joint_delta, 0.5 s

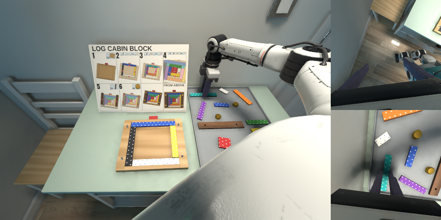R joints 71 63 -80 62 -94 80 122, 495 -539 22, 0 0 -100, -83 55 0, 22. L joints 33 120 -10 124 126 -96 25, 260 402 307, 0 0 -100, 0 -100 0, 128. Torso joints 358. Base. Head -34 48. Camera 135 -45 525, 55 -38 -74, -56 -83 0

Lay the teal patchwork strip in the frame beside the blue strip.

R553522471535514531468478 L499500502499501499500500 E500500
